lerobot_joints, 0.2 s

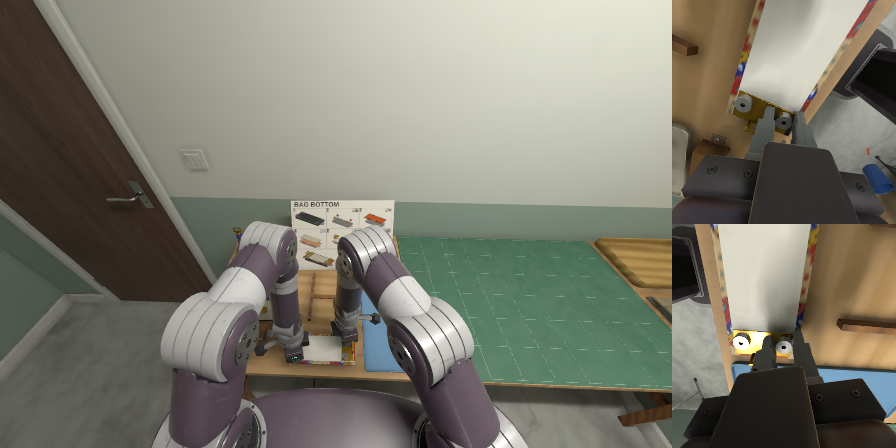R joints -30 53 18 105 1 4 -77, 354 -17 43, -1 0 -100, 96 27 -1, 25. L joints -12 37 44 109 2 -10 -64, 302 138 44, 0 0 -100, -97 -26 0, 25. Torso joints 799. Base. Camera 25 3 880, 72 2 -69, 3 -100 0
{"right_j1.pos": -30.3, "right_j2.pos": 53.5, "right_j3.pos": 18.0, "right_j4.pos": 105.0, "right_j5.pos": 1.4, "right_j6.pos": 3.9, "right_j7.pos": -76.8, "right_grip.pos": 26, "left_j1.pos": -12.2, "left_j2.pos": 36.9, "left_j3.pos": 44.1, "left_j4.pos": 108.9, "left_j5.pos": 1.6, "left_j6.pos": -10.0, "left_j7.pos": -64.2, "left_grip.pos": 27, "t1.pos": 799.3, "forward.pos": 0.0, "left.pos": 0.0, "turn_left.pos": 0.0}

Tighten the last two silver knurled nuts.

{"right_j1.pos": -30.3, "right_j2.pos": 53.4, "right_j3.pos": 18.0, "right_j4.pos": 105.0, "right_j5.pos": 2.3, "right_j6.pos": 3.9, "right_j7.pos": -77.5, "right_grip.pos": 26, "left_j1.pos": -12.2, "left_j2.pos": 36.9, "left_j3.pos": 44.0, "left_j4.pos": 108.9, "left_j5.pos": 1.5, "left_j6.pos": -10.0, "left_j7.pos": -64.3, "left_grip.pos": 27, "t1.pos": 799.3, "forward.pos": 0.1, "left.pos": 0.0, "turn_left.pos": 0.0}
